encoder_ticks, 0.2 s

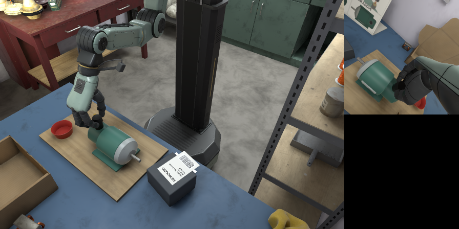R joints -15 26 85 -3 -86 5, 678 167 152, -20 -4 -98, 97 16 -21, 24, tips 20 33 148, 31 75 150, 8 77 149, -14 50 70. Torso joints 789. Base. Camera 976 764 771, -54 -47 -70, -66 75 0
1882,2347,3010,2019,1073,2102,24,20,33,148,31,75,150,8,77,149,-14,50,70,789,0,0,2048

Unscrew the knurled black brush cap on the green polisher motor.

1912,2362,2986,2126,1071,1878,9,22,58,141,29,62,146,7,65,144,-14,51,69,789,0,0,2048
